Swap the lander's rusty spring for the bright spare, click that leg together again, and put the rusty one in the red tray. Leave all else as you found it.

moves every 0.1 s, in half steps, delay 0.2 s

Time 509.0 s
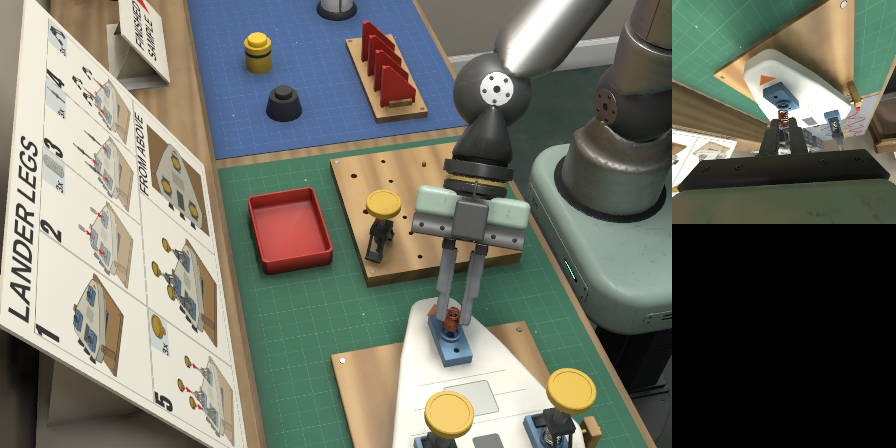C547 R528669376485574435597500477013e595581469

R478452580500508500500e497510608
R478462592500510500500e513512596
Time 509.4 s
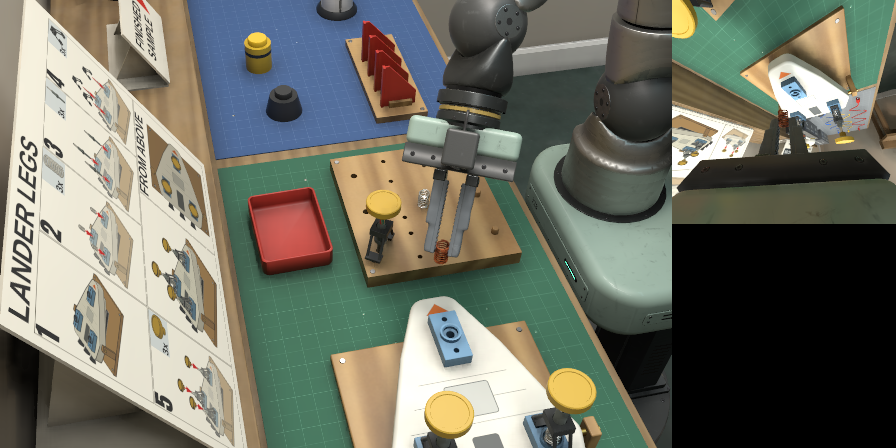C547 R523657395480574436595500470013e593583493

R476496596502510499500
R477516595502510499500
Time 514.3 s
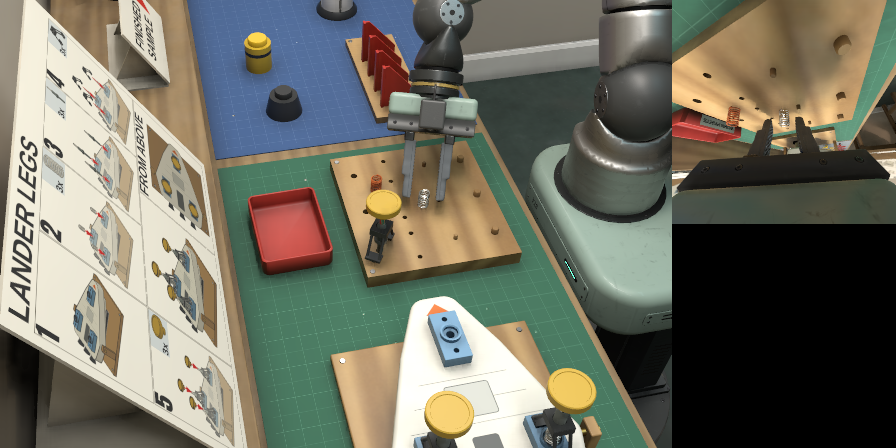C547 R527692440491574434599500486031e589602533

hold
hold
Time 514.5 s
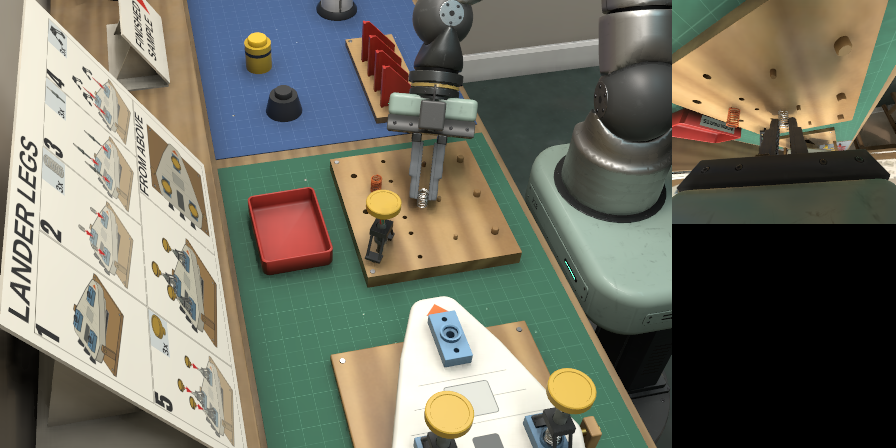C547 R527692440491574434599500486013e589602533

hold
R500486500
R501470497
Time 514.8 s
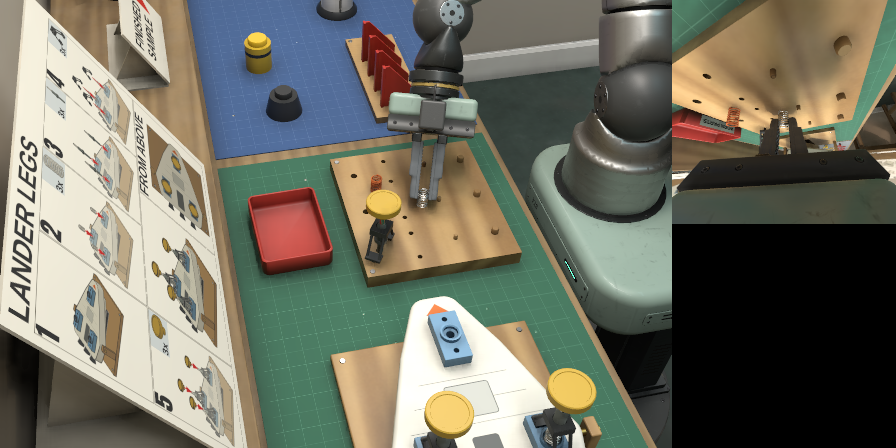C547 R527692440491574434599500486013e589602533

R500452486e526480481
R499440468e522474472
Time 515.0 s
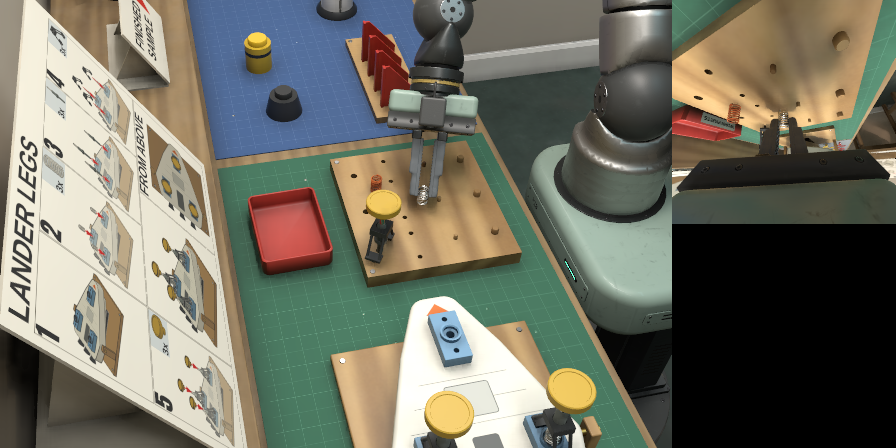C547 R527688439491574434599500486013e591601532

R500444441500502500500e504474462
R501454419500504500500e486470452
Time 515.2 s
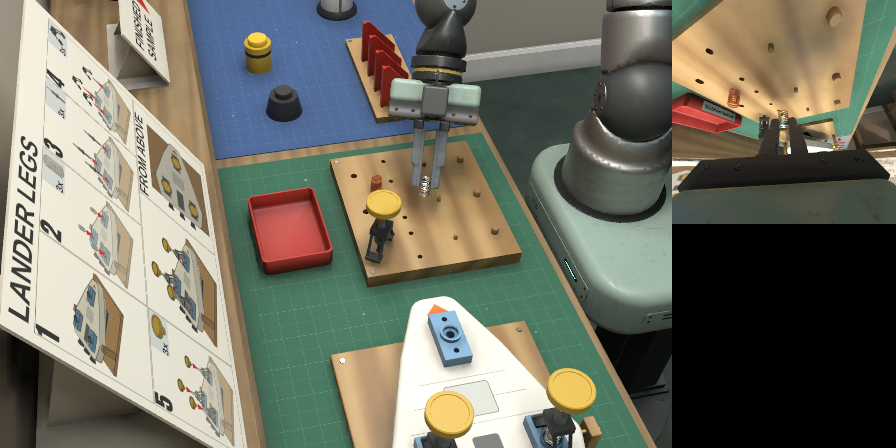C547 R527682436491575434599500486013e594598529

R503462408e478468443
R502464406498504501500
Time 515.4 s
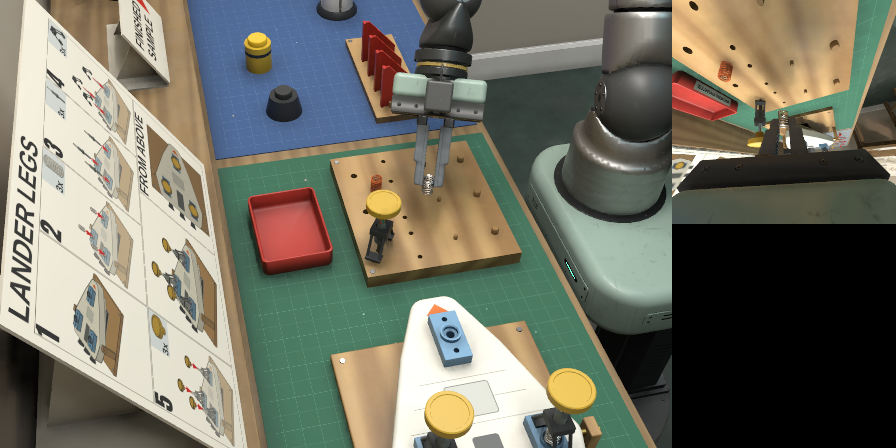C547 R527676427490575435599500484013e592595523

R503470404
R502474402498504501500
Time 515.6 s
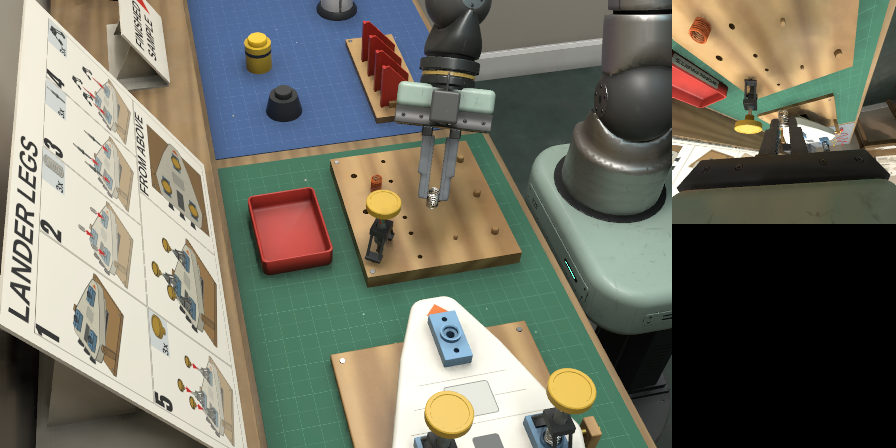C547 R528673417489575435599500483013e590591516

R502482402497504499500
R502488402499504498500e480474413
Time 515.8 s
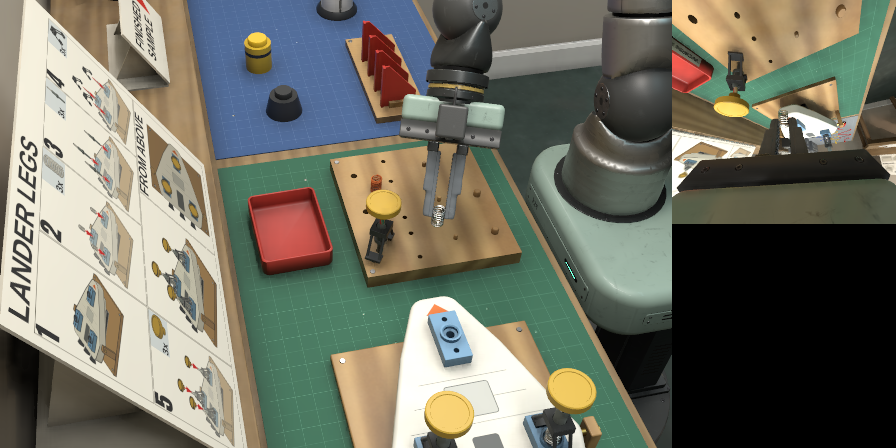C547 R528670406488575435598500482013e587588507

R502494402500504500500e488476403
R503500404499504503500e492482405
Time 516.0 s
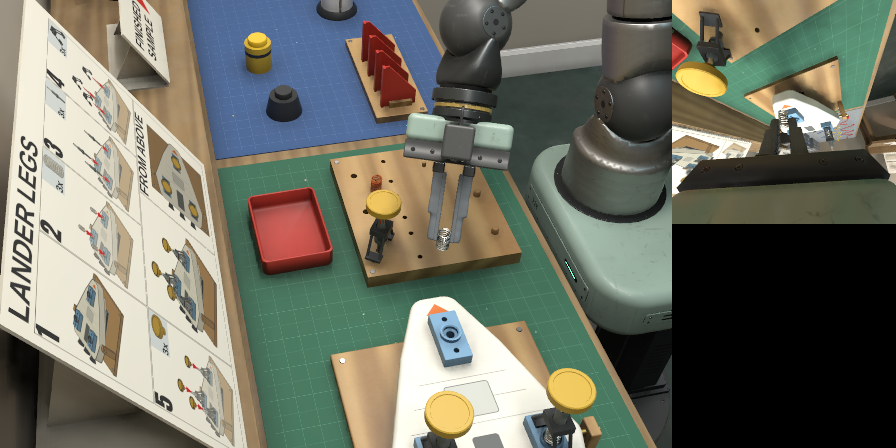C547 R528668395487575435598499480013e585585498

R500504422498504501500e495490421
R500506441e489496445
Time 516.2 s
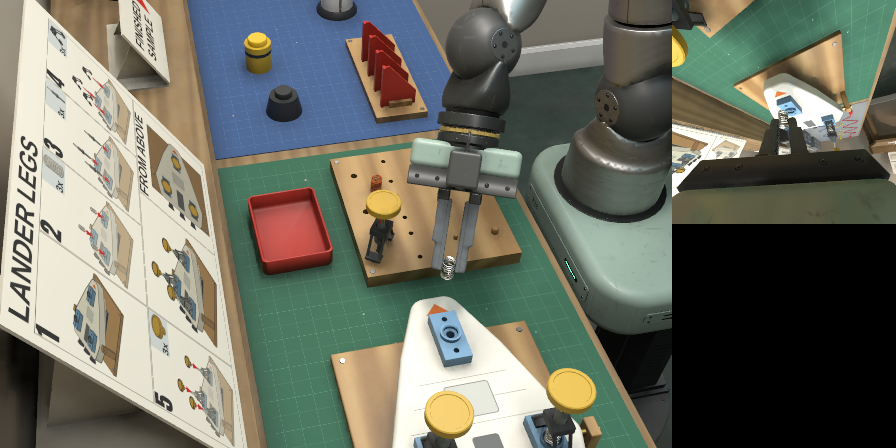C547 R528668384486575435598500479013e584583487

R499514465e482502471
R499524487e478504488
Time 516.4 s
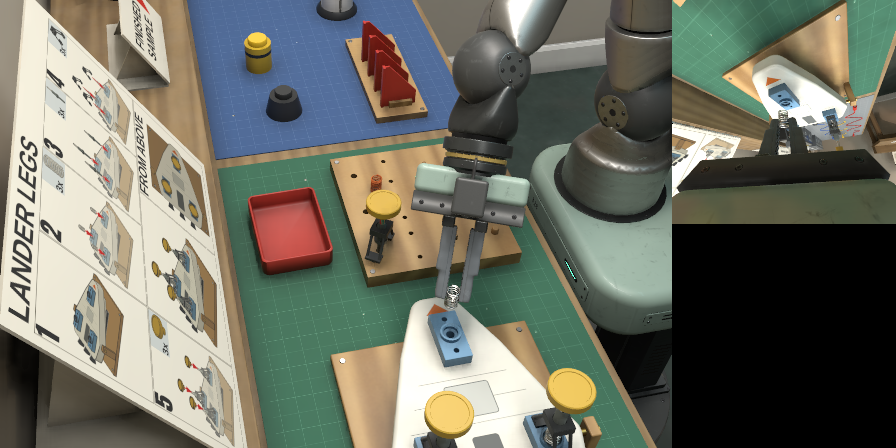C547 R528669377485574435598500478013e583582480

R499518498e485504498
R500506500e496500500
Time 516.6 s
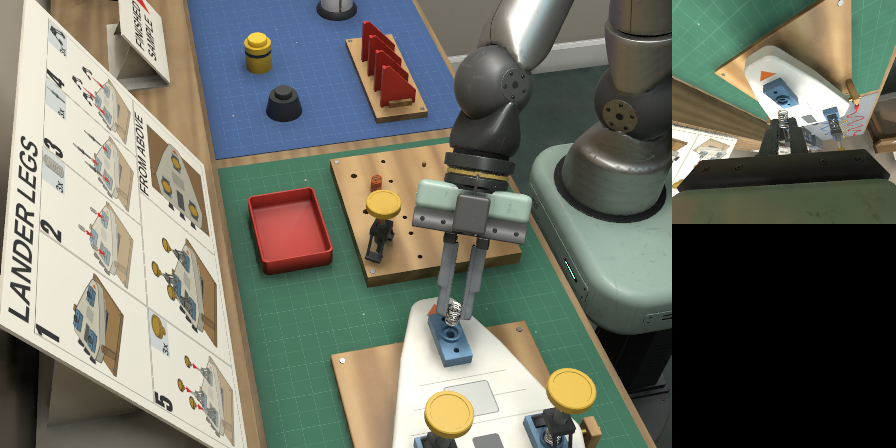C547 R528671375485574435598500478013e581583479

Re502500499
hold
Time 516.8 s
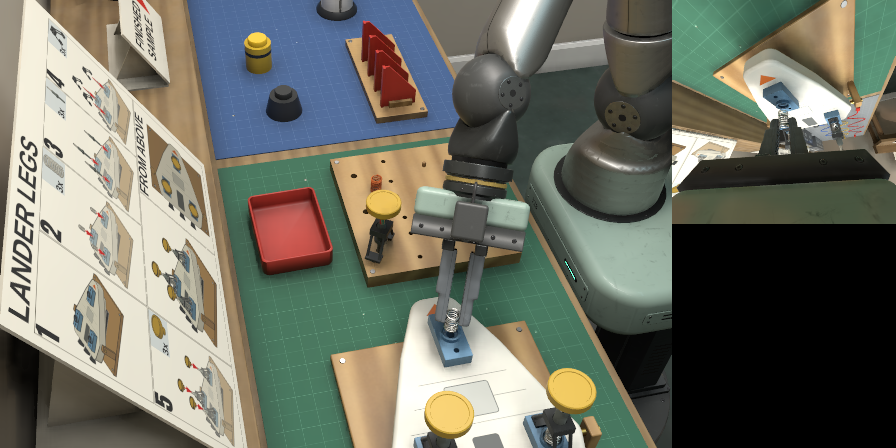C547 R528672375485574435598500478013e580583479

hold
R500506500
R502512499
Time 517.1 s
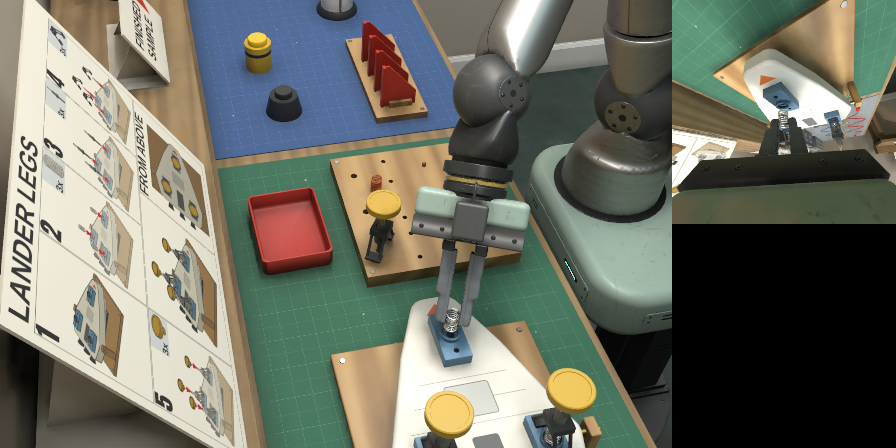C547 R528672375485574435598500478013e580583478

R502516499
R500514500
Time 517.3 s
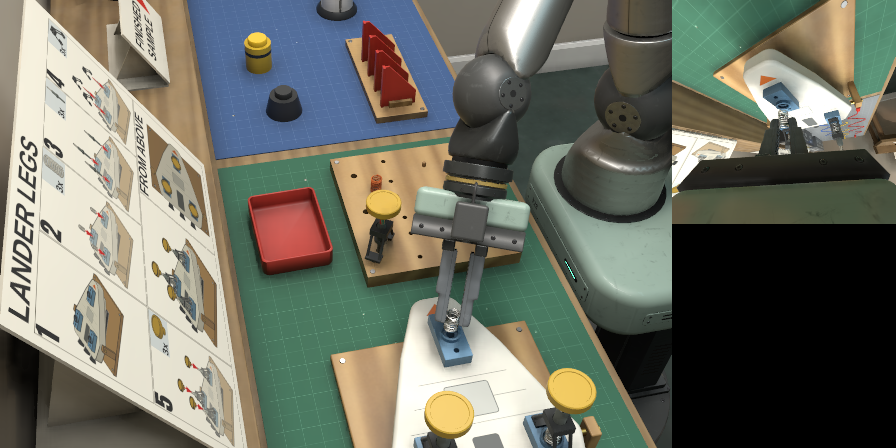C547 R528673375485574435597500478013e579583478

R500508500
hold
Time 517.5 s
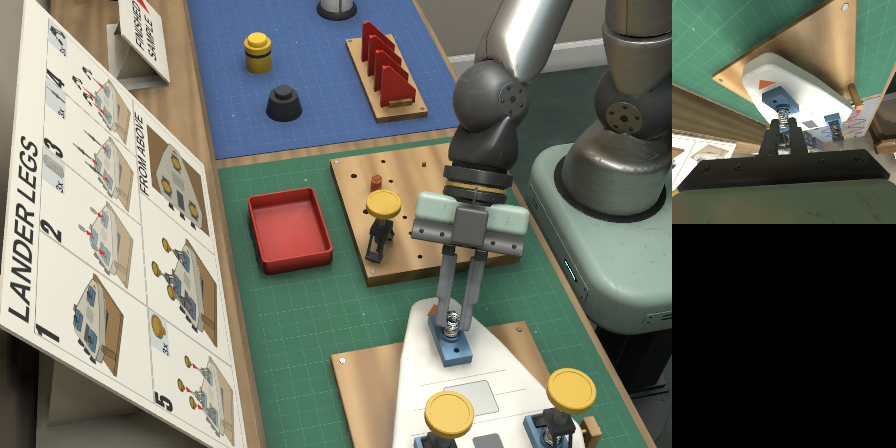C547 R529674375485574435598500478013e578583479

hold
R500502500500500500527
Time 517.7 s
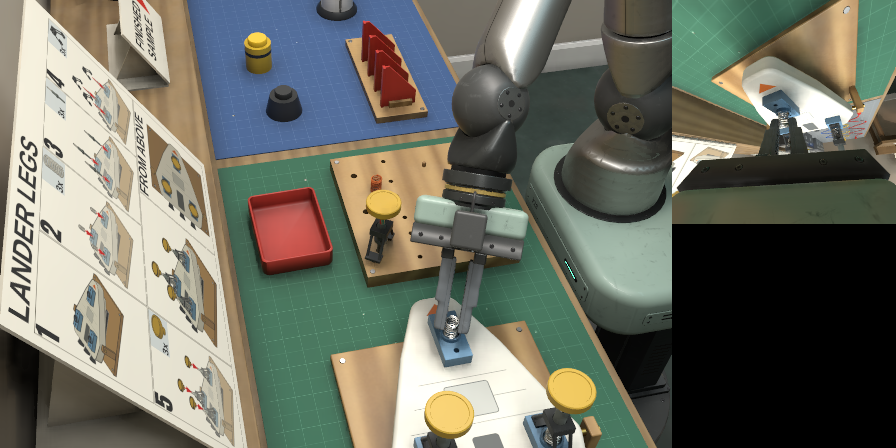C547 R528675375485574435597500478013e578584478

hold
hold
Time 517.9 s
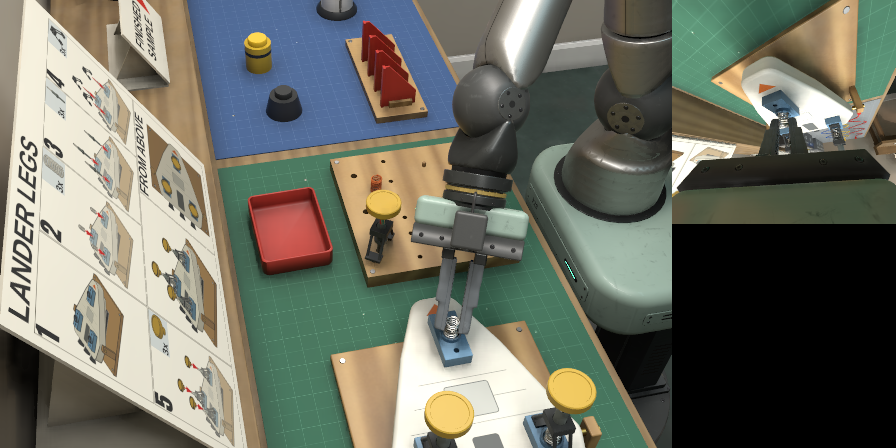C547 R528675375485574435597500478014e577584478

hold
R500492500
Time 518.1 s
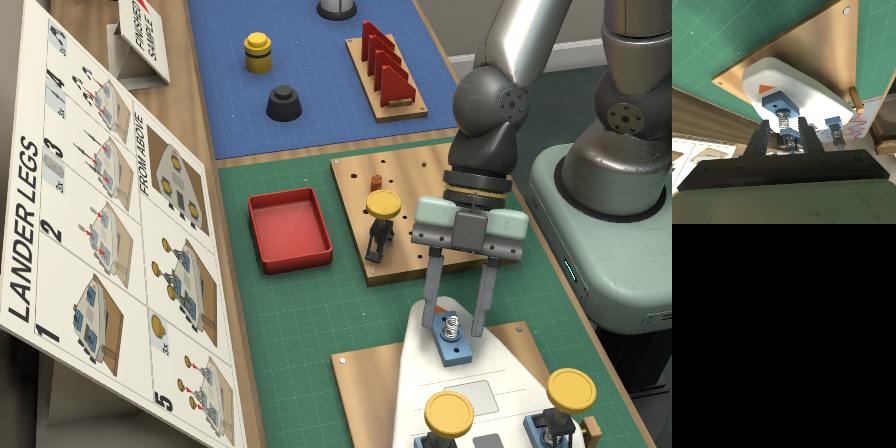C547 R528676375485574435597500478040e577584478

R499480503
R501468509
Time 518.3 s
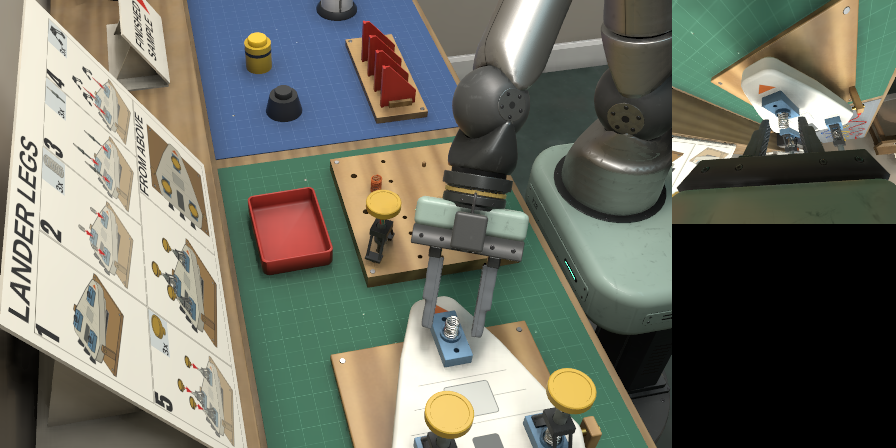C547 R529675375485574435597500478040e578583478

R500458519500502500500e531494523
R499454524e524498537
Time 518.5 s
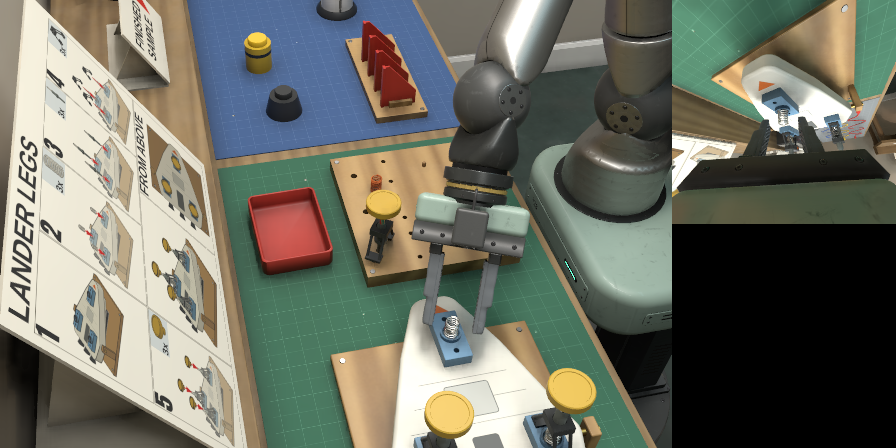C547 R529672375485574435597500478040e581583479

R495456541498502501500e512504561
R491462567498504501500e506514591
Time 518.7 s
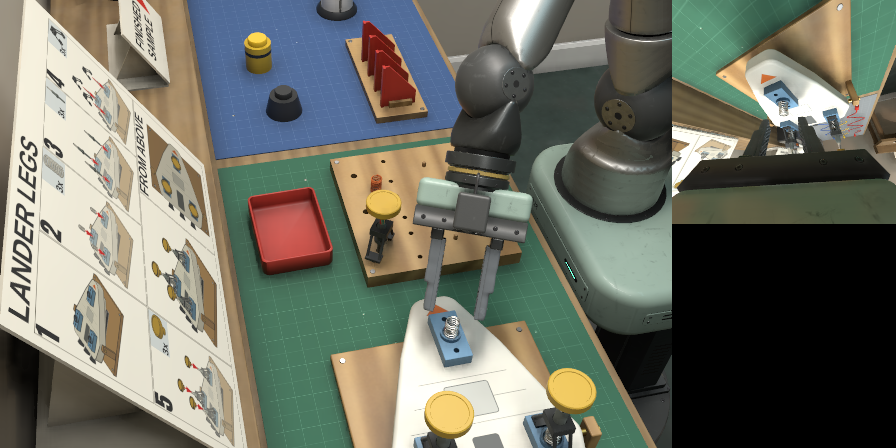C547 R529667378485574435597500477040e584582483

R484468591497508499500e513520603
R484478598497508499500
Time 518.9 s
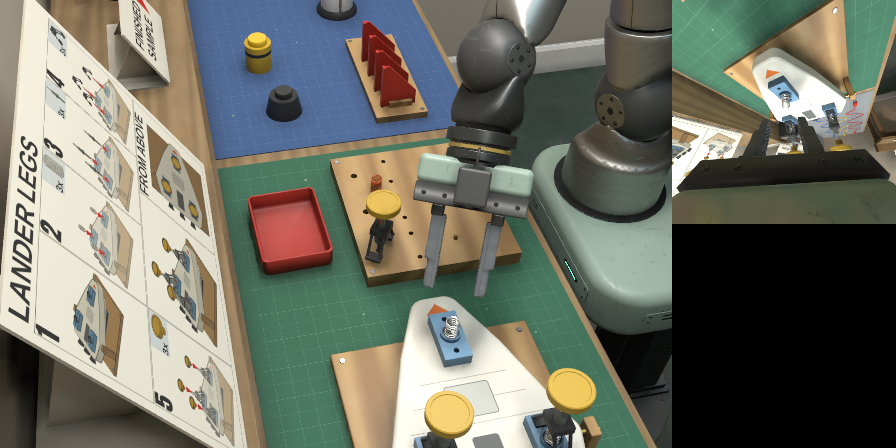C547 R528663383483574435597500476040e585584493

R485490600498508501500
R482504602498508501500
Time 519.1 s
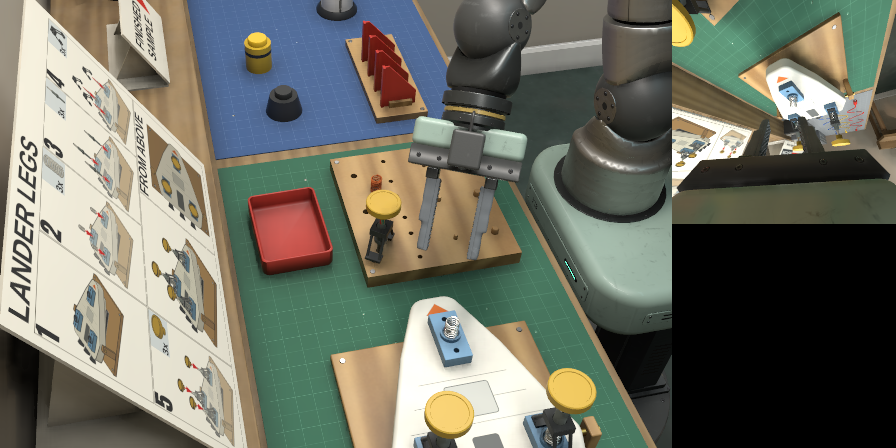C547 R526660394481573434596500473040e588586504

R483520601497508499500
R483534596497508499500
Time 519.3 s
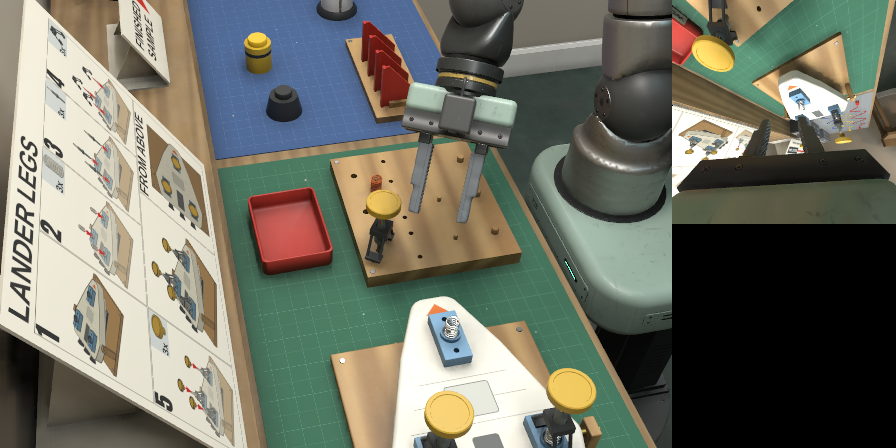C547 R524659405479572434595500470040e591590513

R485546588500508500500e524526549
R483554577500508500500e517522539
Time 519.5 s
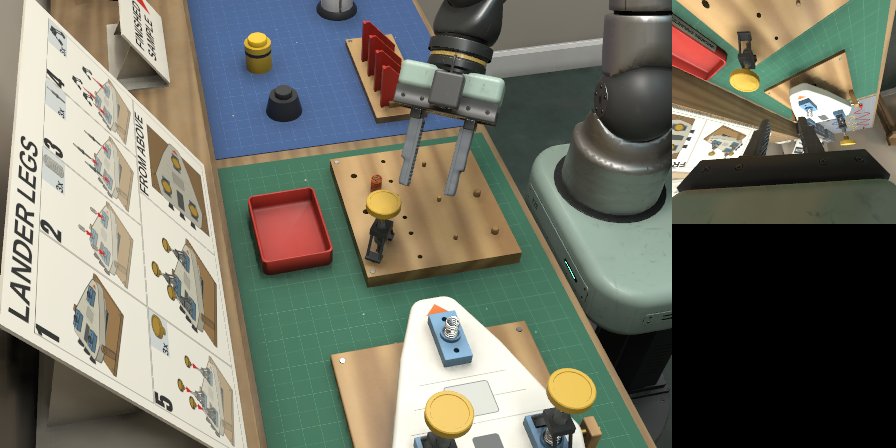C547 R522662416477571434594500467040e594594522

R480560558498506501500e496518527
R476564522500504500500e465506505
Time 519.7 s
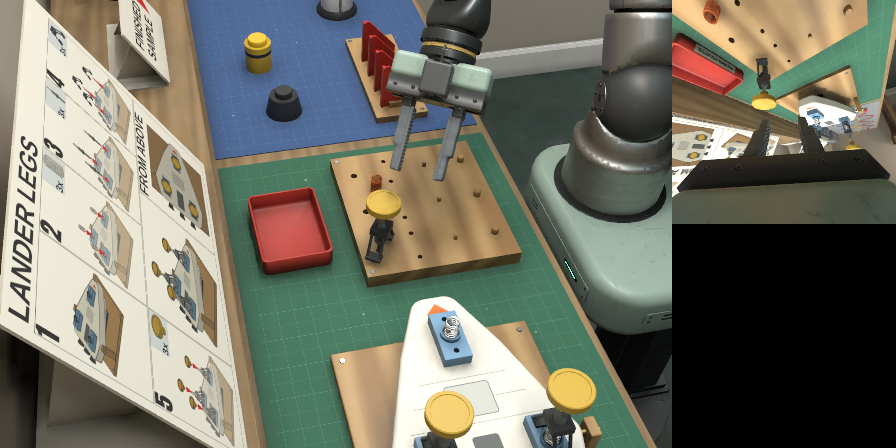C547 R521667426475571435593500464040e596596526

R479558492500504500500
R485542481
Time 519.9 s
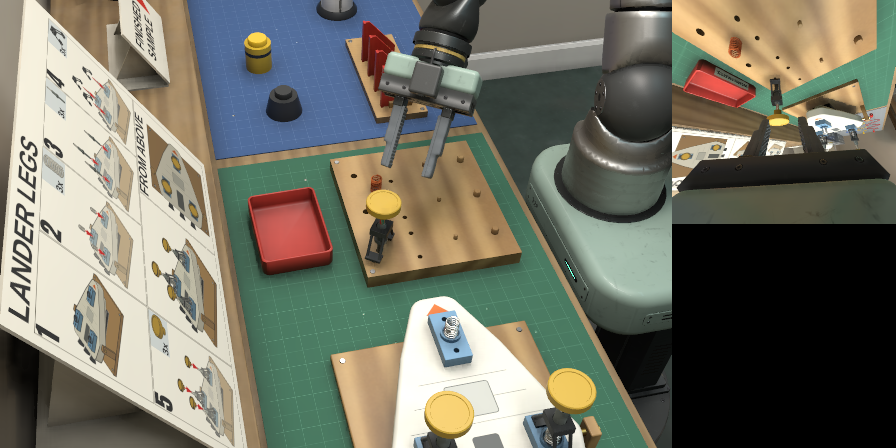C547 R518674431473570434593500462040e592598528

R493524485
hold
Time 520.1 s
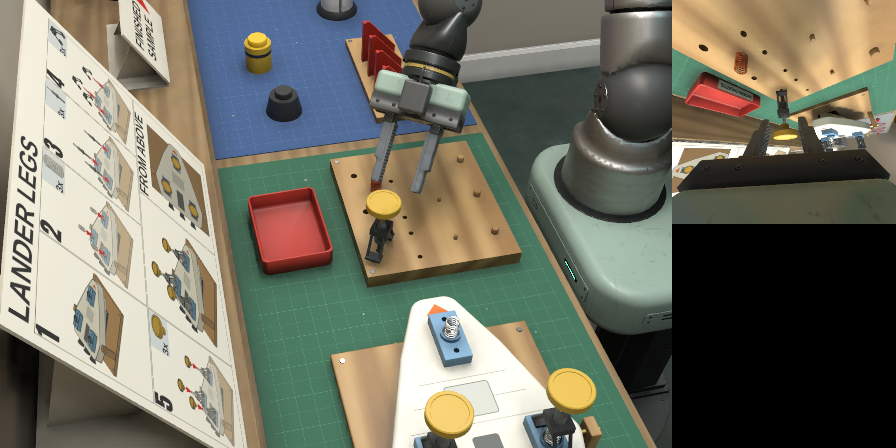C547 R516680429473570434592499461040e586598526

R499500498
hold
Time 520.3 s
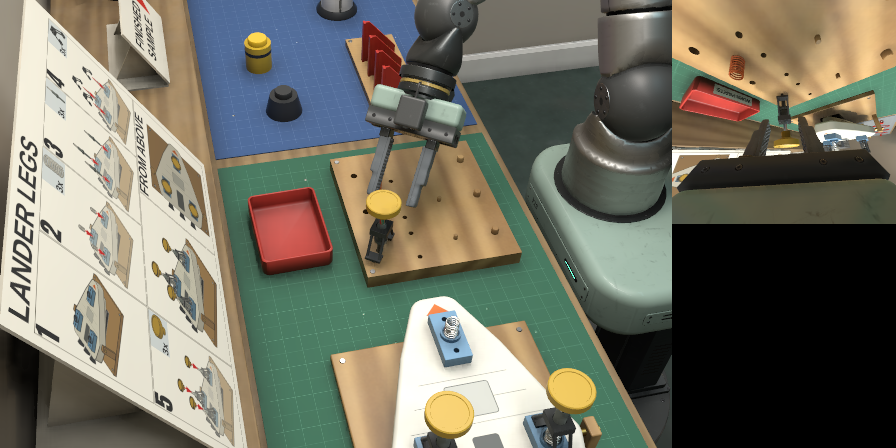C547 R516682428473570434592500461040e585597525

hold
R497506495
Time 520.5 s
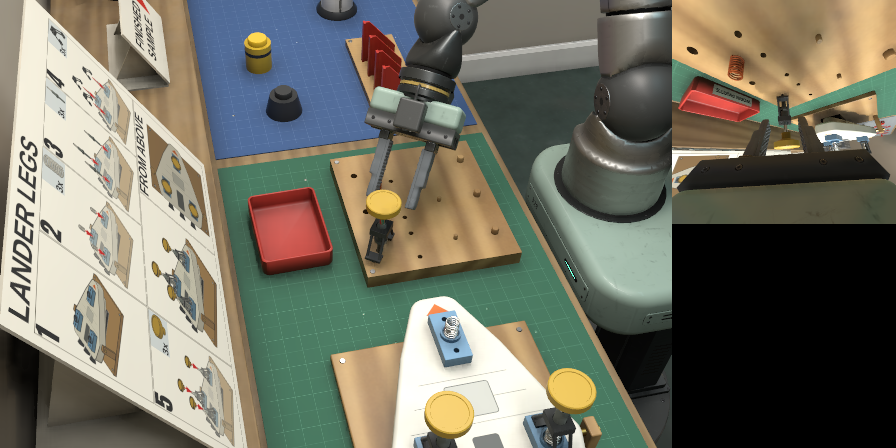C547 R515682428472570435592500461040e585597525

R494514487
R492520479
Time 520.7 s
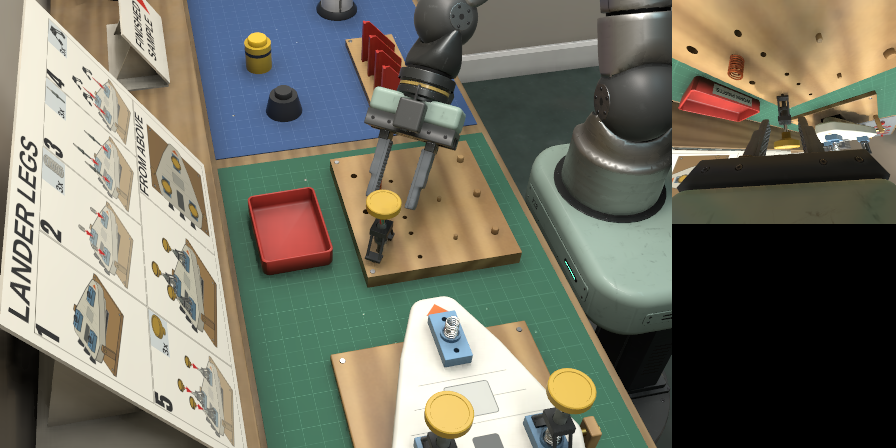C547 R515682428472570435592500461040e584597525

R491524478
R490522480
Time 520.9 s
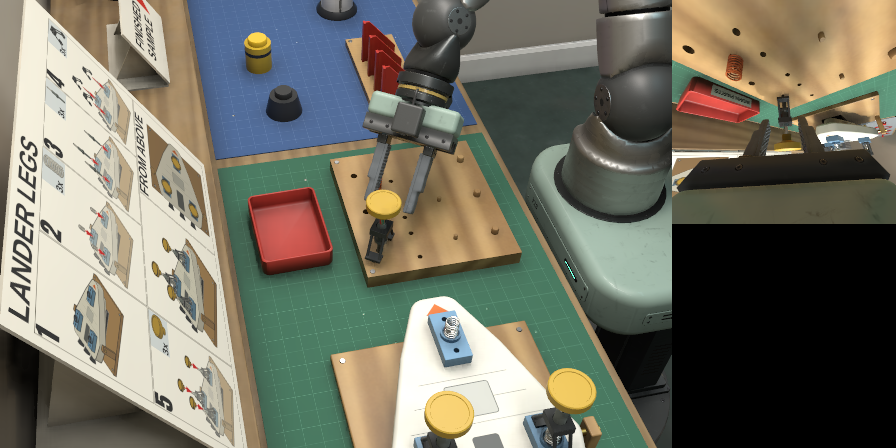C547 R515684426472570435592500461040e580597523

R493516485
R497508492
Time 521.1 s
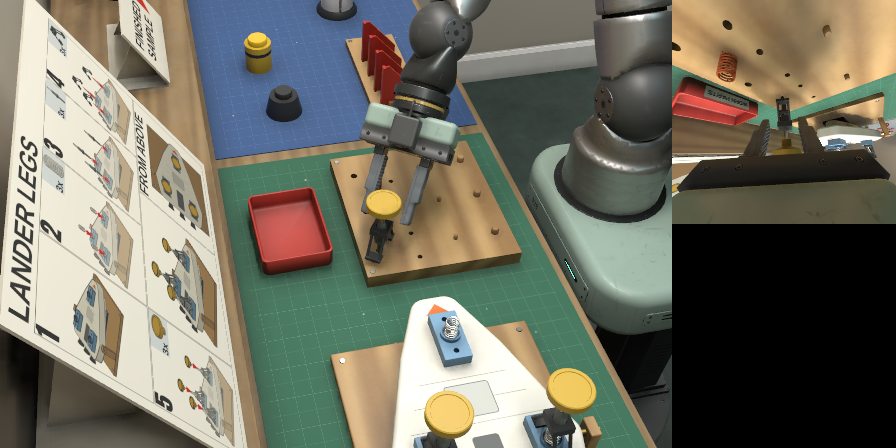C547 R513687423473570435592500461040e576597521

hold
hold
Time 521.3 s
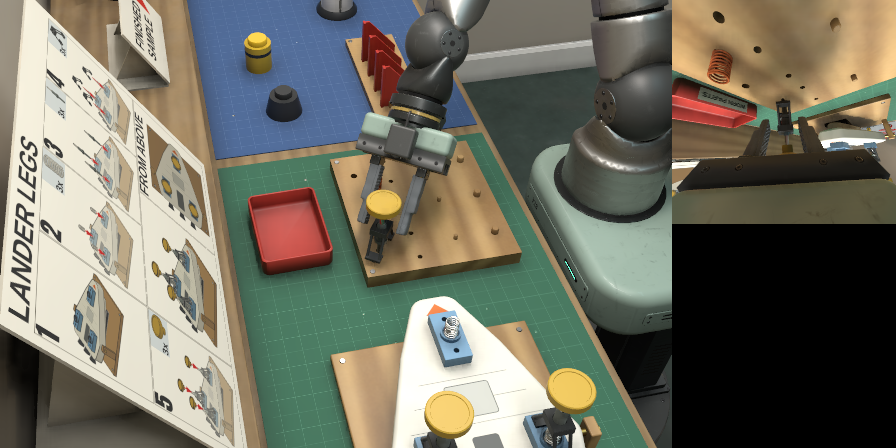C547 R513688422473570435592500461040e575597520

R500500500500500500460
hold
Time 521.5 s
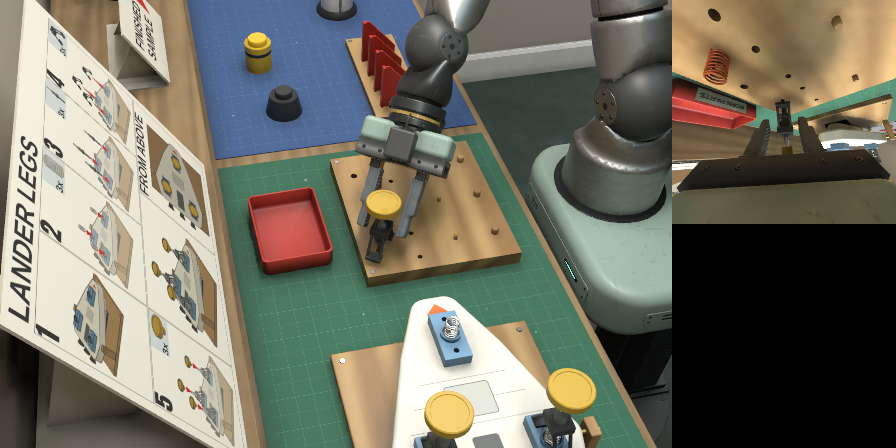C547 R513688422472570435592500461040e575597520

hold
hold
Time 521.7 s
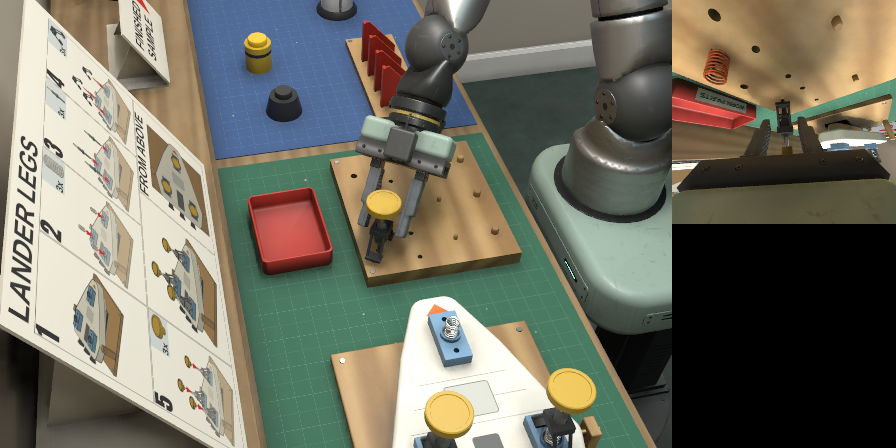C547 R513688422472570435592500461022e575597520

hold
hold
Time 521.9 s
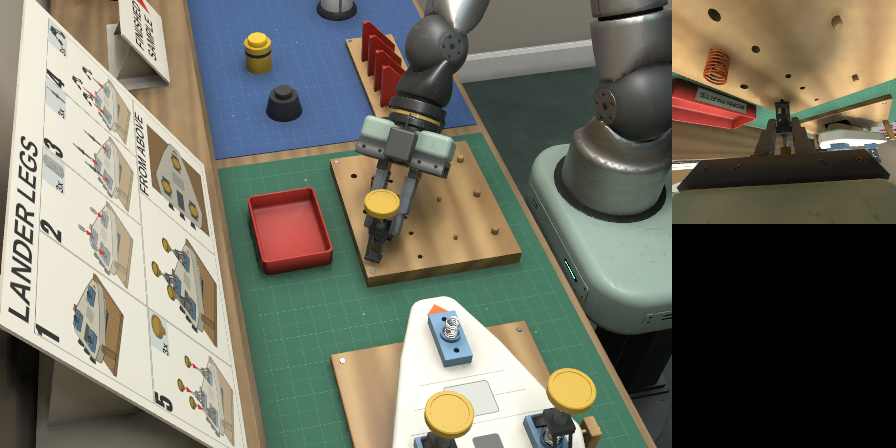C547 R513688422472570435592500461021e575597520

R500488500
R500474500
R501460502
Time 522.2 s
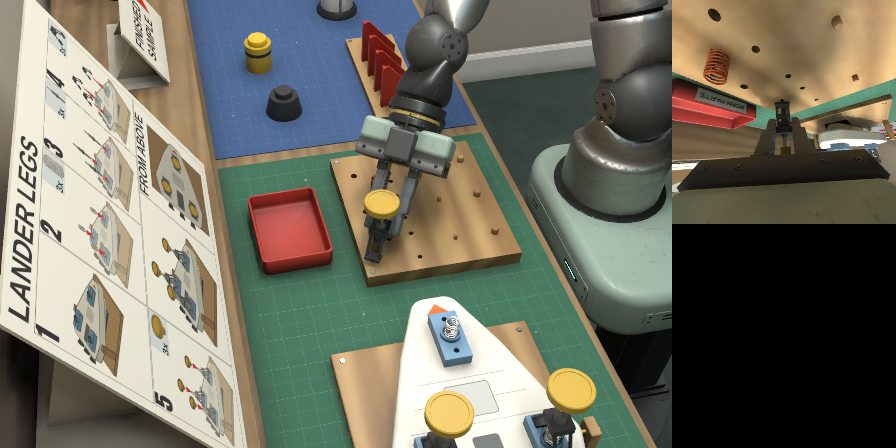C547 R513688422472570435592500461021e576597520

R502448499500498500500
R502434489500494500500
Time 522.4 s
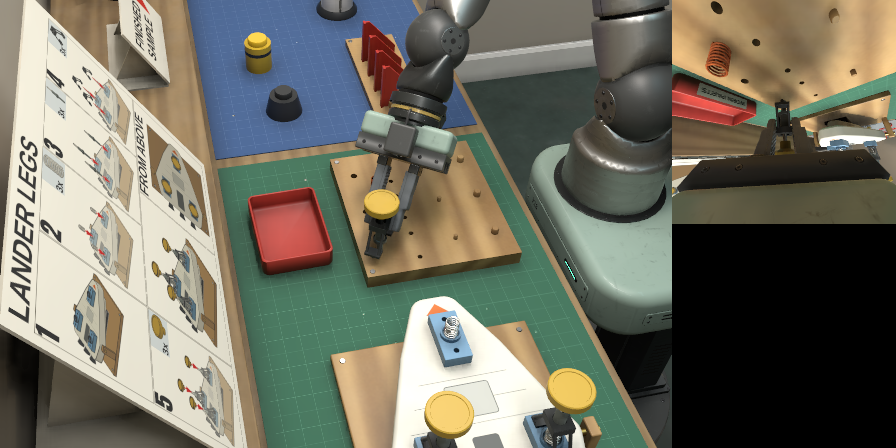C547 R513684422472571435592500461021e579596520

R507428474500490500500
R517434449500482500500
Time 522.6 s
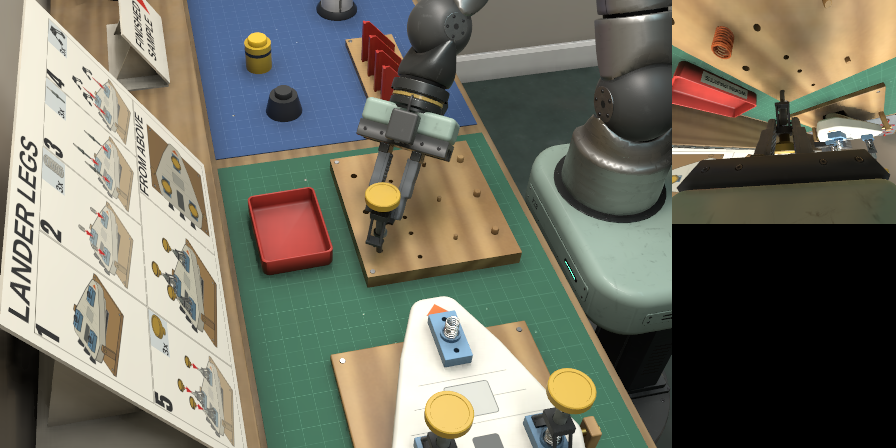C547 R513678422473571435592500462021e583595520

R525446427500472500500
R529454415500466500500
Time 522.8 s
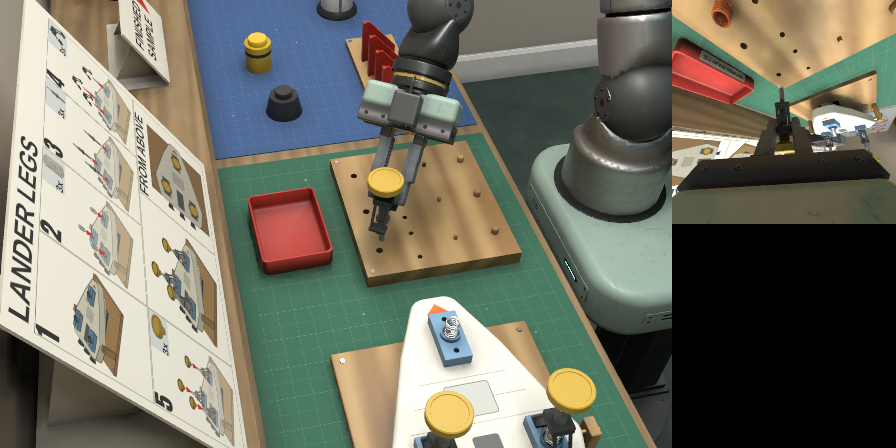C547 R514670418476571434594500466021e583594519

R531454414499464498500e445500469
R531452414497466499500e445500462
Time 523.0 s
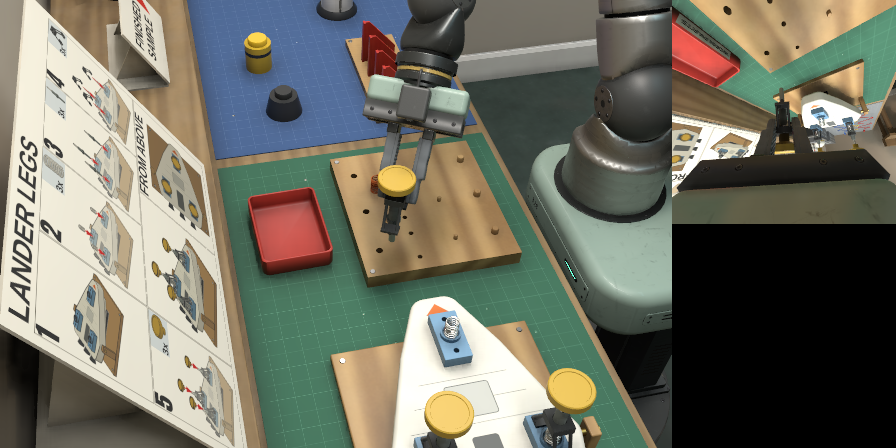C547 R517664409484571432598500478021e577594516

R531454414498466501500
R529456418500468500500
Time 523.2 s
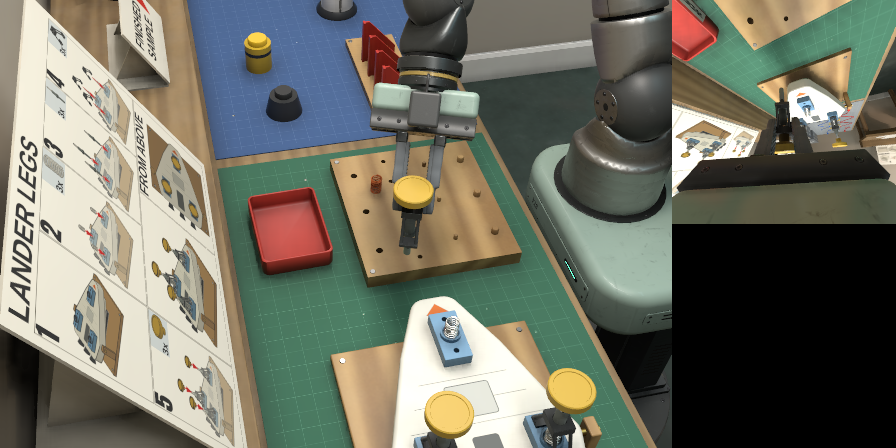C547 R522658397496571430600500495021e571594512

R527462424500470500500
R522486441498476501500
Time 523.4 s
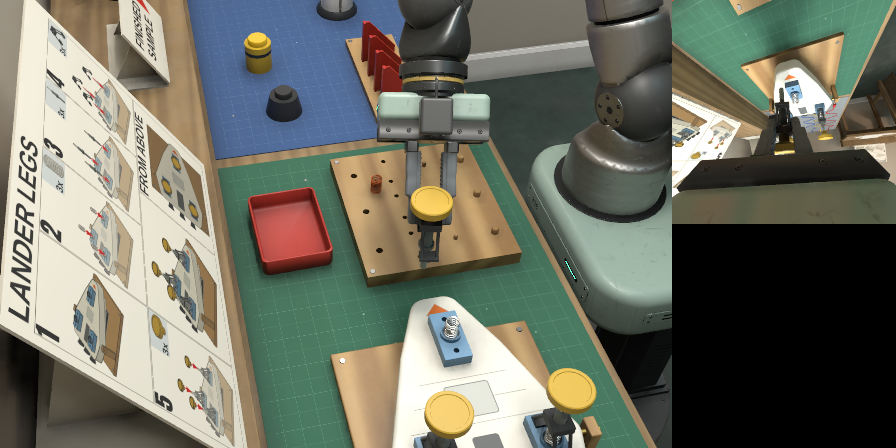C547 R524654390503571430600500505021e565594506

R515512460498484501500
R508524479499490498500
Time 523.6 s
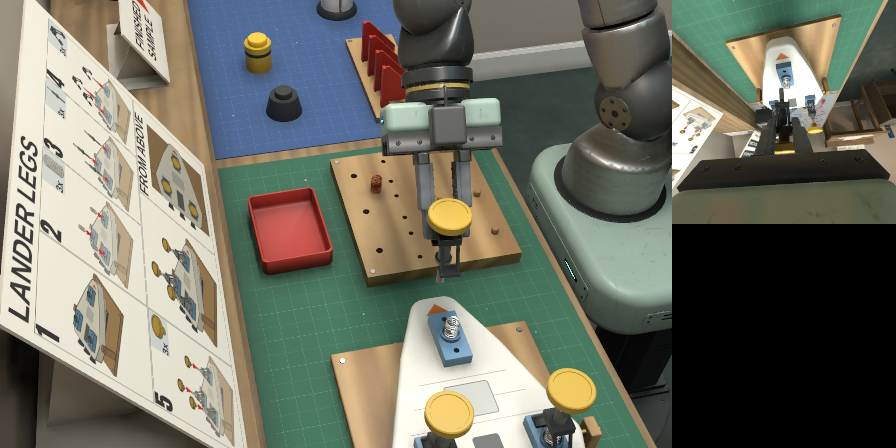C547 R527650382511571430599500516021e560595502

R502526492
R500516500
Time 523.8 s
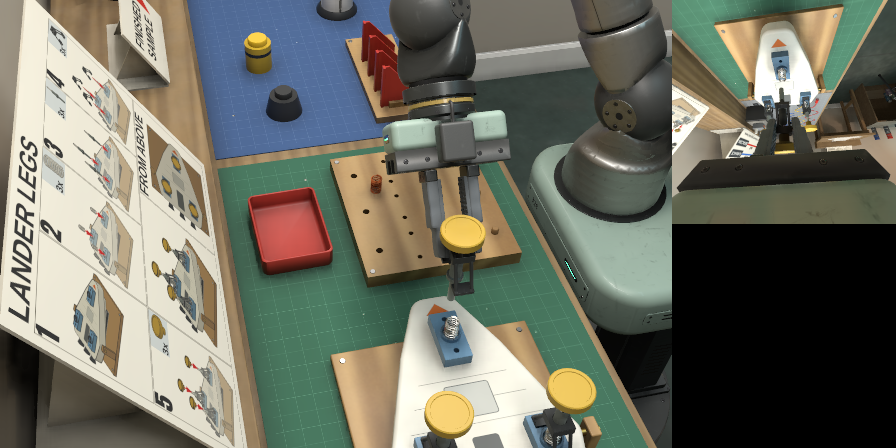C547 R529653378515571431598500521021e556596500

hold
hold
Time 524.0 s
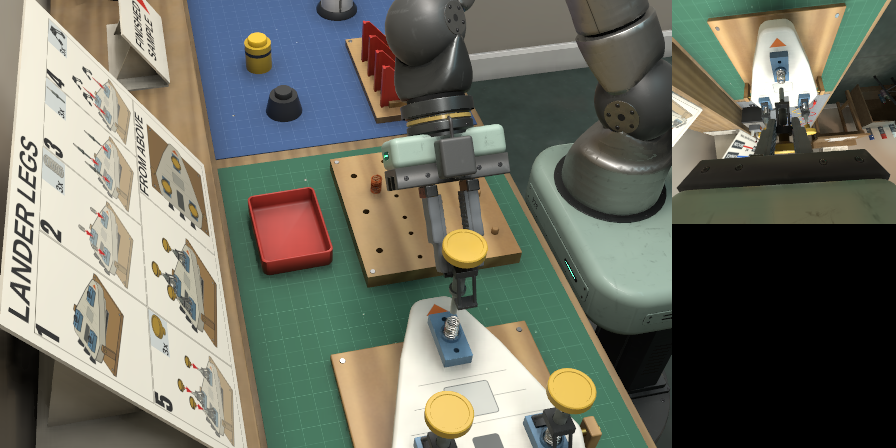C547 R528655378516571431598499522021e555597499

hold
R500510500
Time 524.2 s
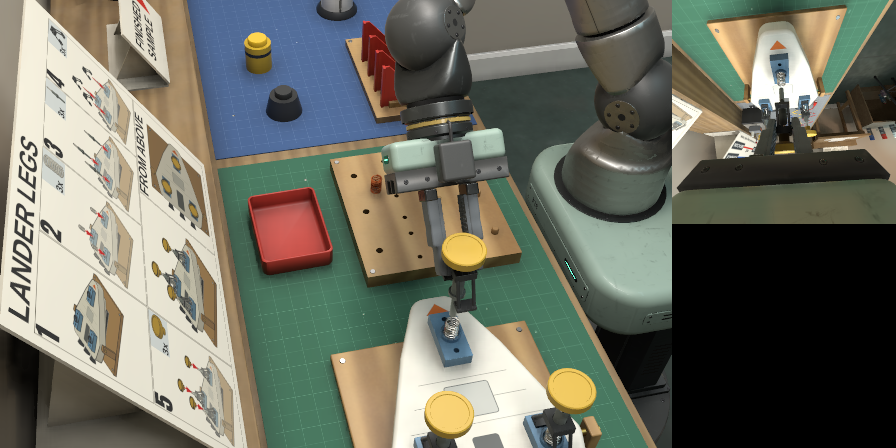C547 R529655378516571431598500522021e555597499

R502522499
R502530499
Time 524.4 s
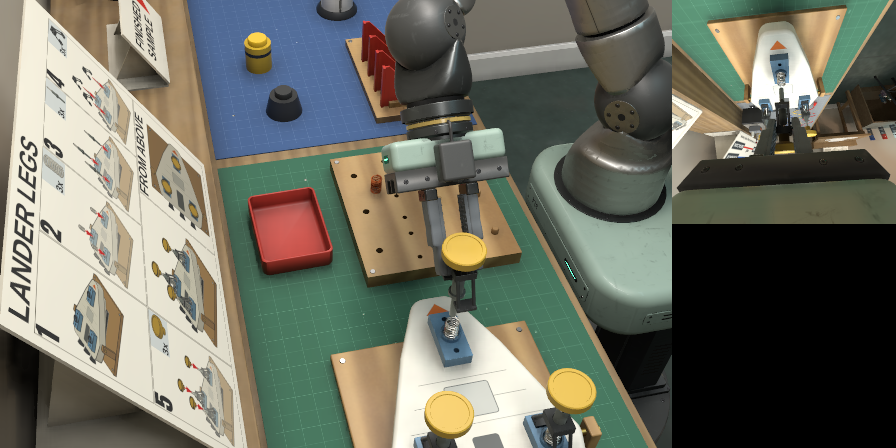C547 R529656378516571431598500522021e555597499

R500536500
R498536501
